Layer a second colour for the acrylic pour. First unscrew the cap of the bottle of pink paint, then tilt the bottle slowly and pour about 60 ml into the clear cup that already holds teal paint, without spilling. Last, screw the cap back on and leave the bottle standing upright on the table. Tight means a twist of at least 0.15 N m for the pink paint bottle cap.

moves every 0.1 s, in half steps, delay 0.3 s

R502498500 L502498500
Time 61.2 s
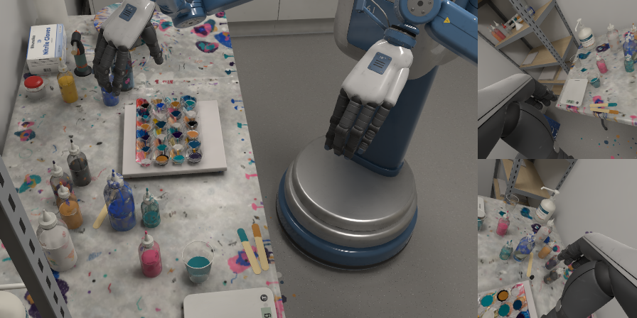C546 R437711526501600501439501421136t521485675i530648677m506649678r482650673l460647646e462723633 L565692463500600500561500579136t522516675i530351677m506351678r482350673l460353646e685668451

hold
Ri501500500m501500500r500485502l500497502
R504496503i503500500m502500500r501441491l502469509 L504498503
Ri503500500m503500500r502417458l509424494
Rr503431425l510414454
Rr502469435l506446436
Rl501487452
Rr501500492l499502479
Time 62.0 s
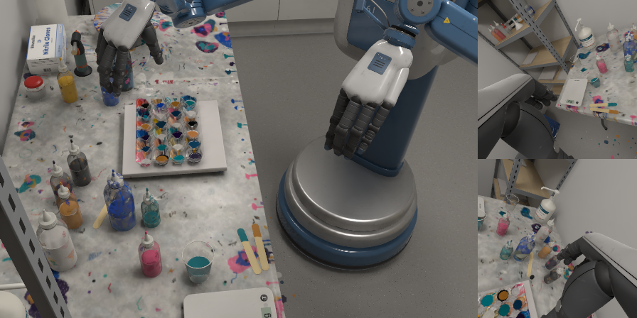C546 R437711526501600501439501421136t521485675i533648677m508649678r483588660l464608655e462723633 L565692463500600500561500579136t522516675i530351677m506351678r482350673l460353646e684668451

R502498500i501498501r501500497l501502491
R503500493500502500500t500504501i501493501m500496500 L500502502502500502500t500497501i500503501m500504500r500504500l500503501
R506502481500504500500t500507502i500490501m500493500 L496508501503498507500t500493501i500507501m500507500r500507500l500505503
R508508461500506500500t500509501i500489500m500490500 L489522502506496513500t500490501i500510501m500510500r500510500l500507504
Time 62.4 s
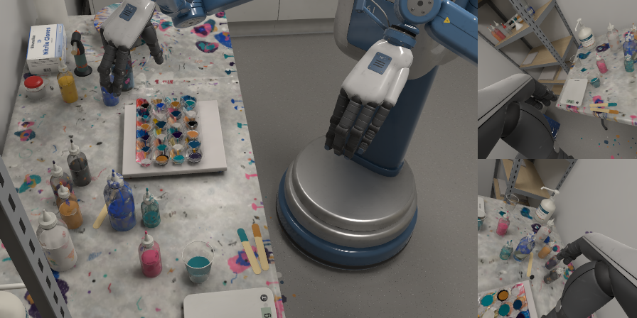C546 R437711526501600501439501421136t521484675i533648677m509649678r485557596l469555589e462723633 L565692463500600500561500579136t522516675i530351677m506351678r482350673l460353646e684668451

R512514439500510502500t500510501i500491500m500490500 L481534502510494522500t500490500i500510500m500511500r500510500
R516518420500514502500t500511500i500490500m500489500 L475546501513492529500t500490500i500509500m500511500r500511500l500506503
R518520406500516502500t500510500i500490500m500489500 L471552502516490532500t500490500i500510500m500511500r500511500l500506503
R518522398500516502500t500509500i500490500m500489500 L469556504516490534500t500489500i500510500m500510500r500511500l501508503
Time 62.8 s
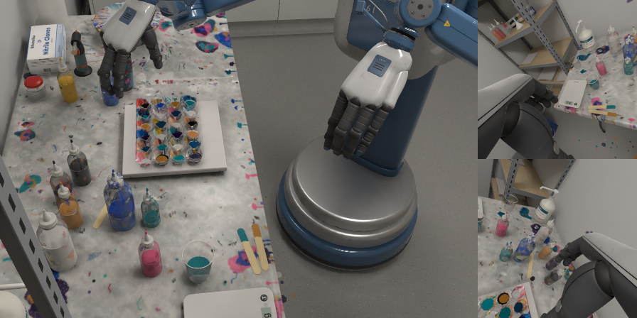C546 R437712522501600501437501423127t521491677i533637678m509642678r486557594l470556585e462723629 L563694463496600502560501580128t522508677i530359678m506358678r482357673l460358648e686670451

R518524396498518502500t500509500i500490500m500490500 L466556506515490536500t500494500i500510500m500505500r500505500l501509503
R518524398498518502500t500509500i500489500m500490500 L468558506515490536500t500489500i500504500m500503500r500505500l500507503e535564509
R518524398497518504500t500509500i500489500m500489500 L468558506517488536500t500499500i500499500r500502500l500506502
R518524398497518504500t500509500i500495500m500489500 L466558508517488536500t500497500i500501500m500505500r500504500
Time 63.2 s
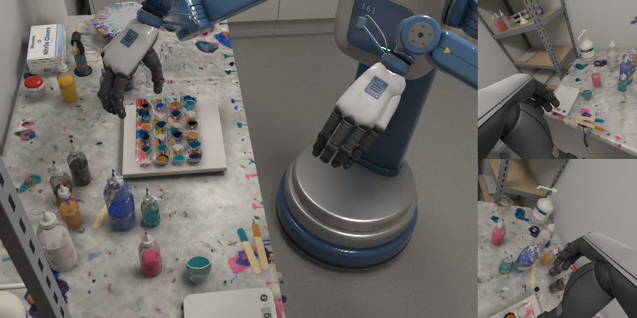C546 R440717504501600501429502430100t522504677i534624678m509628678r486557594l470556584e465723613 L556704464475596511554504584102t522495677i530372678m506372678r482372673l461366653e691682451

R518524398497518504500t500509500i500496500m500495500 L466558508517490538500t500490500i500507500m500504500l500502500
R516524397497518504500t500509500i500496500m500495500 L464560507515490536500t501476498i500514499m500506499
R516524397497516504500t500502499 L466560506515488536500t499502500i500500499m500501500
R516524397497516504500t501514498i499489499m500489498r500501497l500500497 L464560507515488536500t499509500i500496500r500501500
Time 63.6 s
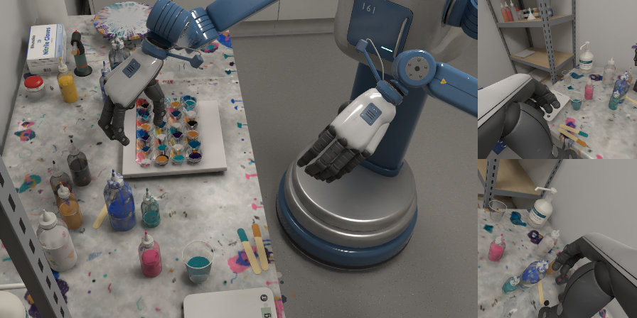C546 R443722483502600501420502439076t522515677i533612678m509614678r486557594l470556584e472721595 L547716465452586519546507588092t522489677i530376678m506376678r482376673l461375655e697694453

R516524399497518504500t500501500i500499500m500498500r499500500l500499500 L464560507515488536500t499514501i500493501r499500500e504586523
R518524400497518504500t500504500i500499500m500498500l500500501 L462562509517488536500t500505500r499500500e499590526
R517526403497518504500t499496501i501505500m500504501r500500502 L462562509517488536500i500499500r500499500
R515530411497518504500 L462562509515488536500r501500500
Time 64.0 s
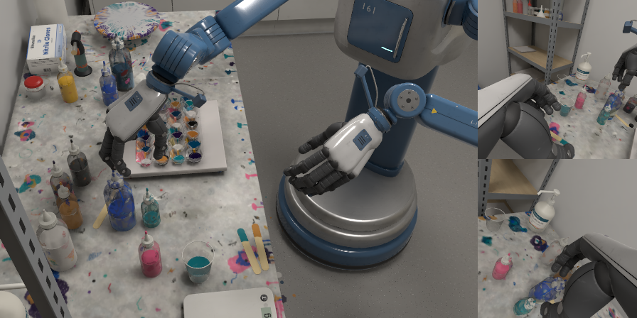C546 R446728462502600502414502449061t522524676i533606678m509607678r486557593l470556584e481717577 L539727466432570523538507592082t521483677i530381678m506380678r482378673l461376655e701710457

R511536421495516505500 L462562509515488536500
R508540436495514505500 L461560511515488536500
R507544453495512503500 L464554509514490531500
R506536469497510504500 L472542507511490525500e476594559
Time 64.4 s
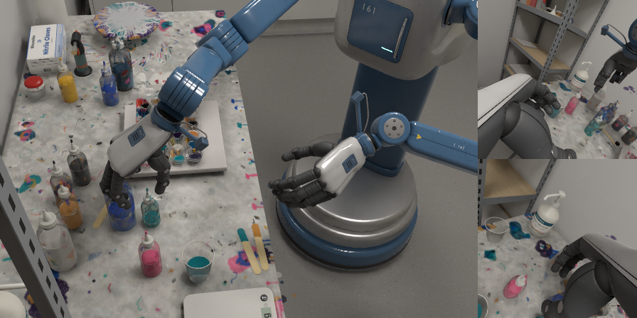C546 R449734442502600502408503461060t521526677i534607678m509608678r486557594l469556585e495708559 L530739467416548525530505595088t521488677i530379678m506379678r482378673l461376655e700728463

R503526482497508504500e532474474 L480530506509492518500e481568545
R502512492e517478485 L489516506504494511500
hold
L500498502500498502500
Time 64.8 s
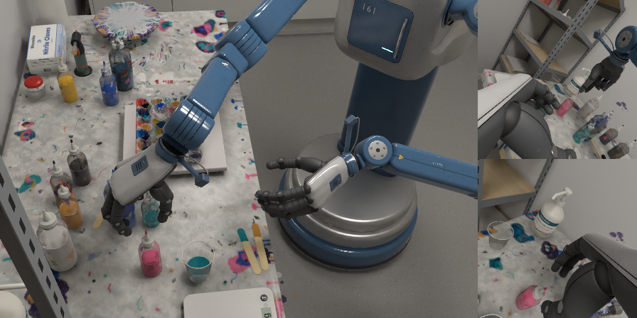C546 R450743430501600502405502469061t521525677i534608678m509608678r486557594l469556585e506701549 L523749469407528523524501597088t521488677i530379678m506379678r483378673l461376655e696750475

hold
R501498504
hold
hold
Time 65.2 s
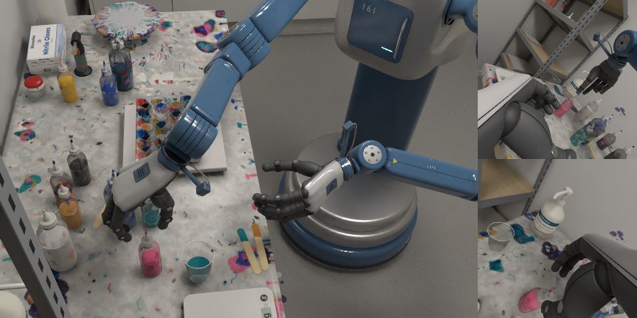C546 R450745429500600501405500470061t521525677i534608678m509608678r486557594l469556585e507699548 L521751469405523521522500598088t521488677i530379678m506379678r483378673l461376655e695755479

R500494508 L499496506
hold
hold
hold
hold
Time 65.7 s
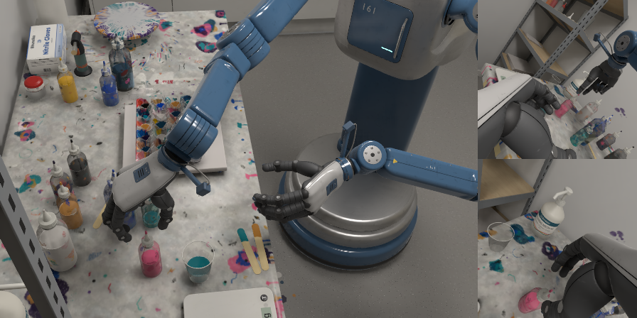C546 R451745429500600500405500470061t521525677i534608678m509608678r486557594l469556585e506700548 L521751469405522521522500598088t521488677i530379678m506379678r483378673l461376655e695756479

R503508505t500504500i500498500m500498500
R503520507t500507500i500495500m500495500
R502538511
R500548510t500505500i500495500m500495500
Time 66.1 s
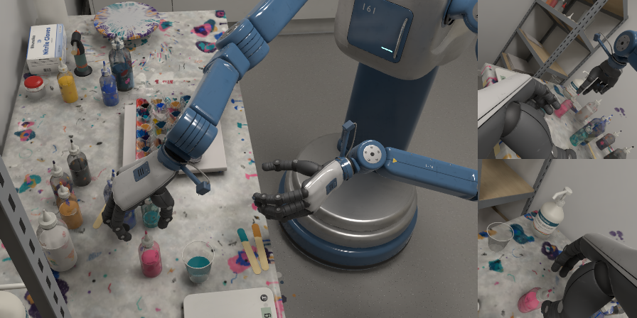C546 R450744429500600500404500470061t521525677i534608678m509608678r486557594l469556585e506700548 L521751469405522521522500598088t521488677i530379678m506379678r483378673l461376655e695756479

R500550508t500505500i500495500m500495500
R503544505t500505500m500495500
R503532505t500505500i500495500m500495500
R503520505t500505500i500496500m500495500
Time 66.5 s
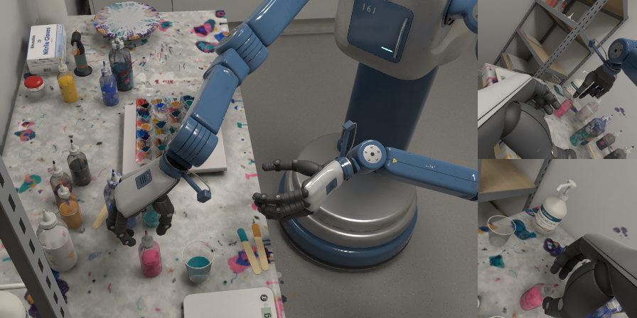C546 R451753430500600501405500470048t522533677i534602678m508602678r486557594l469556585e506705549 L521751469405522521522500598088t521488677i530379678m506379678r483378673l461376655e695756479

R501508506t500505499i500496500m500495500
Rt500505499i500495500m500495500
Rt500505500m500495500
Ri500495500m501495500
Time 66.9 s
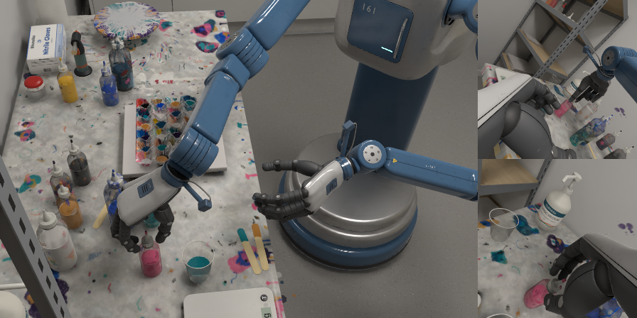C546 R451759430500600501405500470035t522539677i534596678m508595678r486557594l469556585e506708550 L521751469405522521522500598088t521488677i530379678m506379678r483378673l461376655e695756479

Rt500503500i500495500m501495500
Rt499504500i500495500m500495500
Rt499500500i500495500m500495500
Ri500495500m499500500
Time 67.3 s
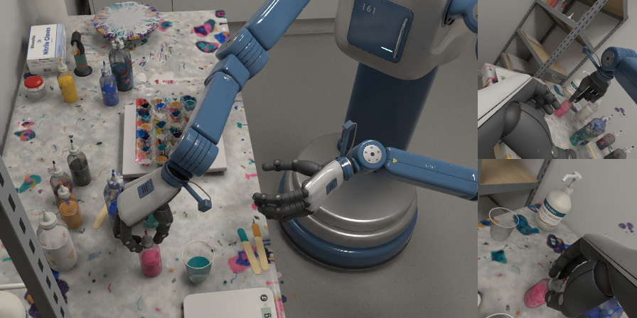C546 R451760430500600500405500470024t522544677i534590678m509589678r486557594l469556585e506709550 L521751469405522521522500598088t521488677i530379678m506379678r483378673l461376655e695756479

Rt501508498i499497499m500496498r500500499
Rt502525493i498492497m499490496r500500496l501500497
Rt503532489i498488495m499486494l501501496
Rt503529490r500500496
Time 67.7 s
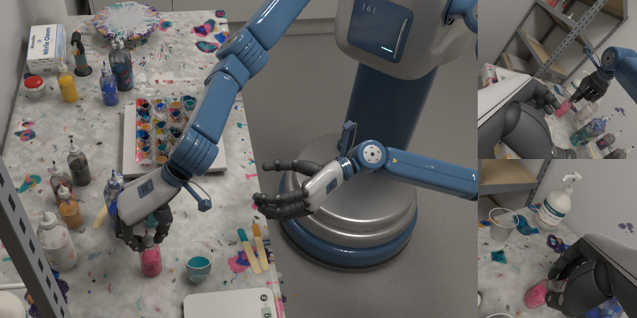C546 R451759430500600500405500470021t521543677i534585678m509586678r486557594l469556585e506709550 L521751469405522521522500598088t521488677i530379678m506379678r483378673l461376655e695756479

Rt502528490i497486496m500485494r500500496l501501496
Ri497486495r500500496
Rr500501496l501501497
Rr500501496l500501497
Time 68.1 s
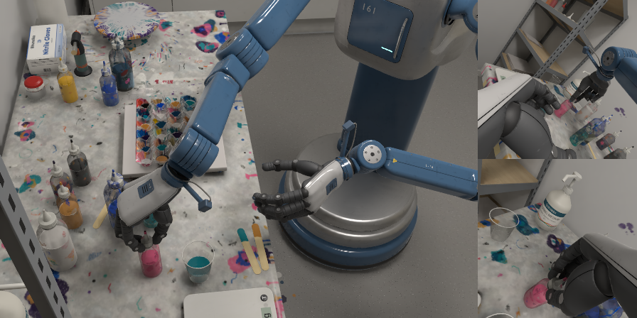C546 R451760430500600500405500470016t522548676i534585678m508586678r486557589l470557581e506709550 L521751469405522521522500598088t521488677i530379678m506379678r483378673l461376655e695756479

hold
Ri497487496r499501496l500501497
R501496504
R501490504r499501497l500501497
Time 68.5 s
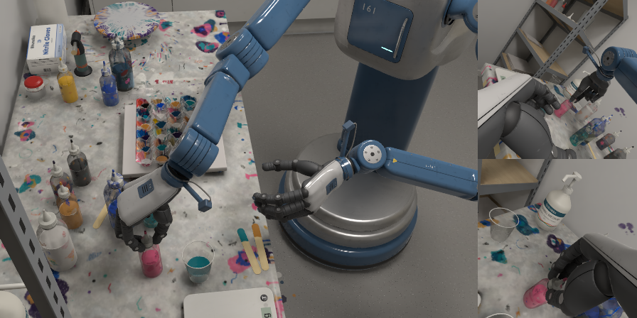C546 R451760430500600500405500470016t522547677i534585678m509586678r486558584l470558576e506709550 L521751469405522521522500598088t521488677i530379678m506379678r483378673l461376655e695756479

R501484504500502500500
R504470509498508500500t502530489i497485495m499484493r500502498
R509460514498516500500l500500499
R517456526500524500500r500502499
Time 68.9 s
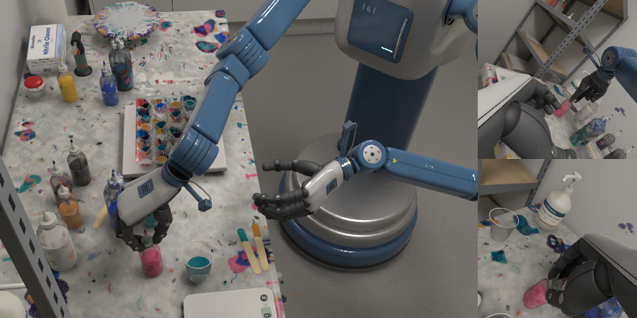C546 R451759430500600501404500470017t522548676i534585678m509586678r486559581l469559573e506709550 L521751469405522521522500598088t521488677i530379678m506379678r483378673l461376655e695756479

R526462534502530500500t502534487i497483494m499482492
R536474544500534498500t503537485i497482493m499480491
R541486553502536498500t503539483i497481492m499480490
R543496559502538498500
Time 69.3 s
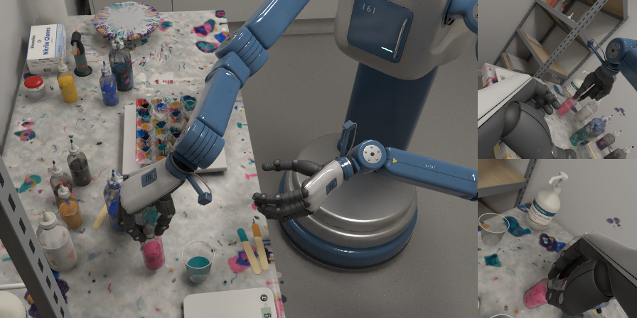C546 R453752433499600500401499483016t522548676i534585678m509586678r486561579l469559572e506707550 L521751469405522521522500598088t521488677i530379678m506379678r483378673l461376655e695756479

R547498560502538498500t503539484
R549500561503538496500e508516500
R548496554505534497500e509506498
R542486526502520498500e486464497
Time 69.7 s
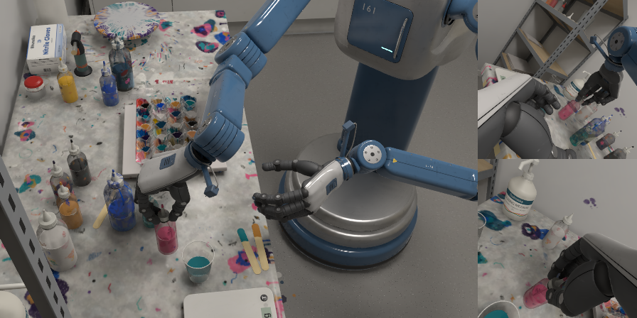C546 R462750443499600498400499509015t522548676i535585678m508586678r486561579l469559572e505713552 L521751469405522521522500598088t521488677i530379678m506379678r483378673l461376655e695756479

R532484504500508500500e464422499 L497498504
R513490507502506498500e450392507 L497500504
R494506529505510495500e451400513 L497500504
R489508535505512493500e469432512
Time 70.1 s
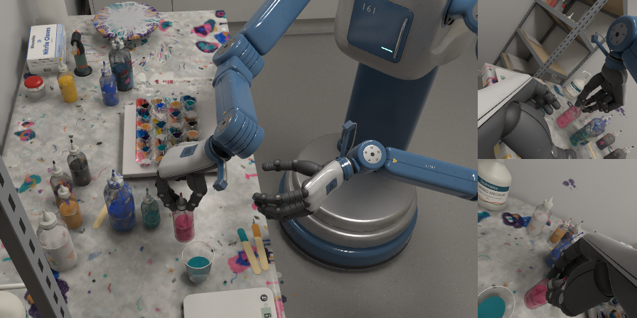C546 R471749450498600498404499527015t522548676i535584677m508585678r486561579l469559572e504716555 L521751469405522521522500598088t521488677i530379678m506379678r483378673l461376655e695756479

R495500526503510494500e491470504 L497498504
R505494515501506496500e505498495
R508494514500506498500e508504491 L500500502
R508498512500506498500e507500493
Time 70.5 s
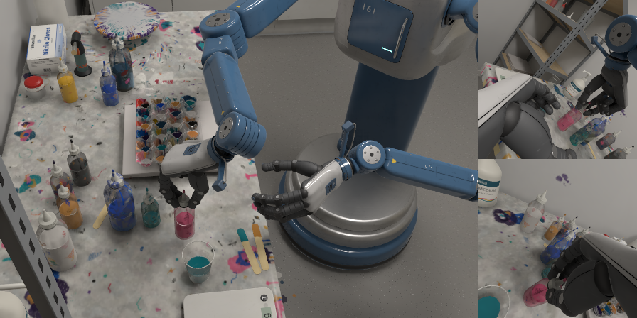C546 R472750454499600500406499533015t522548676i535584677m508585678r486561579l469559572e493699558 L521751469405522521522500598088t521488677i530379678m506379678r483378673l461376655e695756479

R508498512500506498500e505492493 L497500504
R508496512500506498500e505492495 L497500504
R509496514500506500500e501484494 L497502504
R521498527500514500500e492456500 L491508504
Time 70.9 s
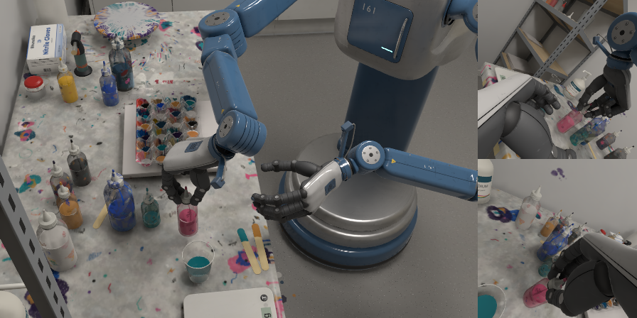C546 R473750456500600500407500537015t522548676i535584677m508585678r486561579l469559572e493699558 L521752469405522521522500598088t521488677i530379678m506379678r483378673l461376655e695756479

R536498544500526498500e487426502 L484516507
R544496555500534498500t502538484m500480490e489416504 L476524510
R545494562503536496500e496420499 L472530509e480514506
R544500557503536496500e505436497 L467534510e462526515
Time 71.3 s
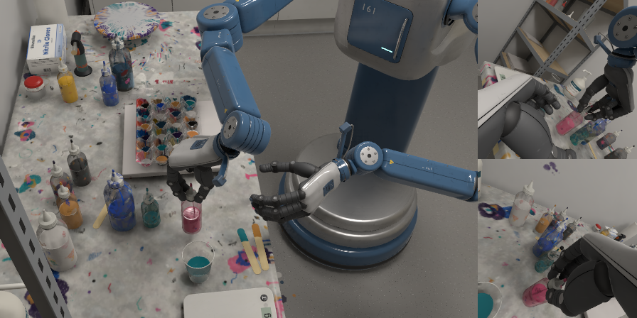C546 R477751460499600499411499545015t522548676i535584677m508585678r486561579l469559572e491695559 L519753470405522521522500598088t521488677i530379678m506379678r483378673l461376655e694757480

R539506552503536496500e507452493 L466534508
R531518541505534497500e515480487 L465538512
R521526530505532495500e515504487 L466534510
R513532519503524494500e516514483 L470532508
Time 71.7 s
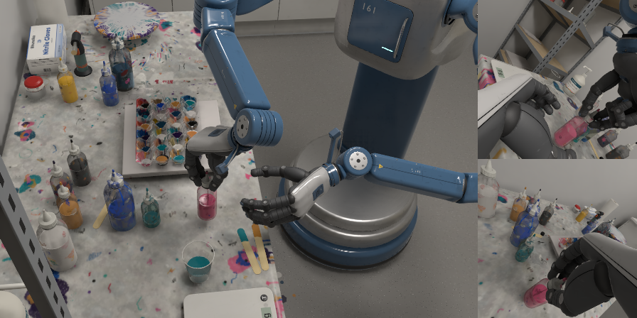C546 R486751471498600498425500566016t522548676i535584677m509586678r486561579l469559572e488679562 L513760471405522522522500597088t521488677i530379678m506379678r483378673l461376655e689761482

R508530512503516496500e515512485 L474528507
R505518505502508498500e518504483 L482522507
R503508505e512496490 L488512508
R501502504e510496490 L495506505
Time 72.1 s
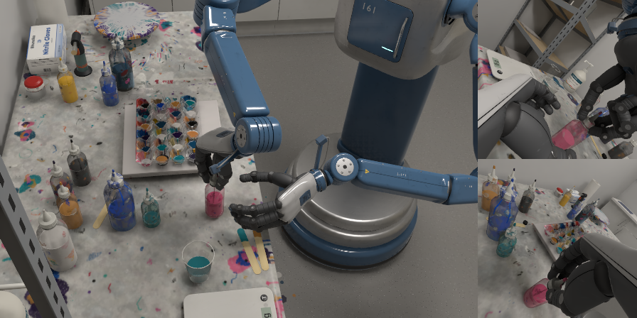C546 R489757476500600500439500579016t522548676i535584677m509586678r486561579l469559572e488676561 L506767473405522522522500597088t521488677i530379678m506379678r483378673l461376655e682766486

L498498502
hold
hold
hold
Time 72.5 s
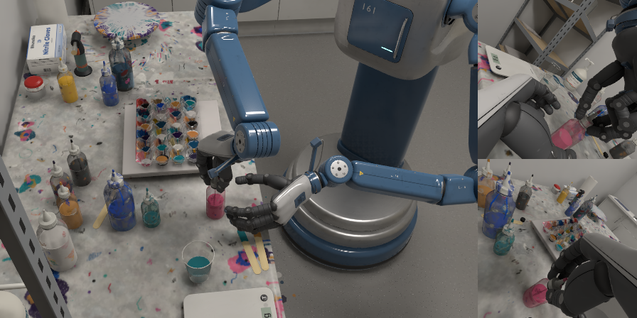C546 R490759477500600501441499581016t522548676i535584677m509586678r486561579l469559572e490675560 L504770473405522522522500598088t521488677i530379678m506379678r483378673l461376655e679769488

hold
L493500505t500498500i500502500m500502500r500502500l500503500
L482504507t500495500i500505500m500505500r500505500l500505500
L467506510l500505500
L459506512t500495500i500505500m500505500r500505500l500505500
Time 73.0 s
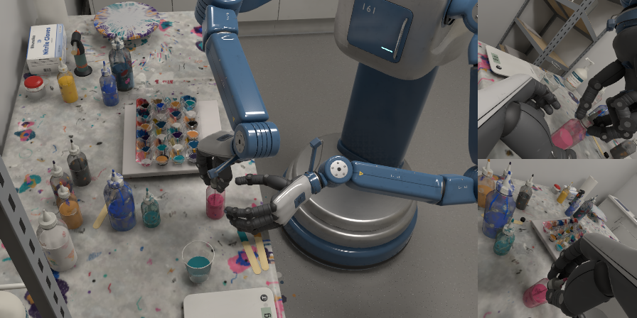C546 R490759477500600501441499581016t522548676i535584677m509586678r486561579l469559572e490675559 L504770473405522521522500598088t521488677i530379678m506379678r483378673l461376655e679769488

L455506512t500496500i500505500m500505500r500505500l500505500
L459502512t500496500i500505500m500505500r500505500l500505500e452504505
L467500510t500496500i500505500m500505500r500505500l500505500e463500503
L478498506t500496500i500505500m500505500r499505500l500505500e473498501
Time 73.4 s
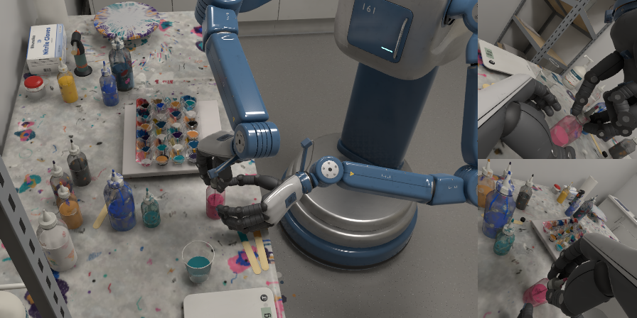C546 R490759477500600501441499581016t522548676i535584677m509586678r486561579l469559572e490675559 L497772475405522522522500597076t521482677i530385678m506385678r483384673l461383655e673771490

L489498504t500496500i500505500m500505500r499505500l500505500
Lt500496500i500505500m500505500r500505500l500505500
Lt500496500i500505500m500505500r500505500l500505500
Lt500496500i500505500m500505500r500505500l500505500
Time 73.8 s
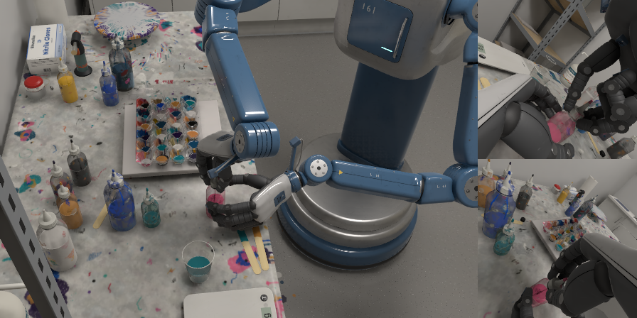C546 R490759477500600501441499581016t522548676i535584677m509586678r486561579l469559572e490675559 L491773476405522522522500597065t521478677i530391678m506392678r482391673l461390655e666771491

Lt500496500i500505500m500505500r500505500l500505500
Lt500495500i500505500m500505500r500505500l500505500
Lt500495500i500505500m499500500r500505500l500505500
Lt500495500i500502500m500499500r500505500l500505500
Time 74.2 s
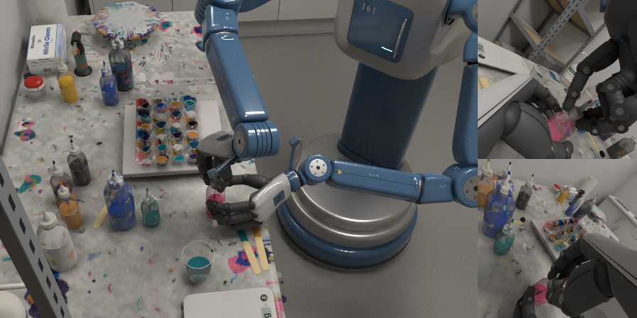C546 R490759477500600501441499581016t522548676i535584677m509586678r486561579l469559572e490675560 L491773476405522521522500598054t522473677i530398678m506398678r482397673l461396655e666771491

Lt500499500m500501500r500501500
Lt501485497i500509498m500506499r500503499
Lt502470492i500517496m500510497r501505499
Lt503459487i499522494m500512496r501506498
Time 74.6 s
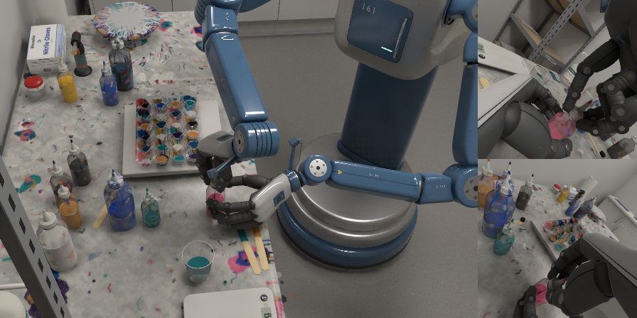C546 R490759477500600501441499581016t522548676i535584677m509586678r486561579l469559572e490675560 L491773476405523521522500598048t522469677i530400678m506399678r482401673l461402655e666771491

L502498502498500502500t503461487
L502500502494500501500t503460487i499524493m501513496l500502500
L502504502
L502508502
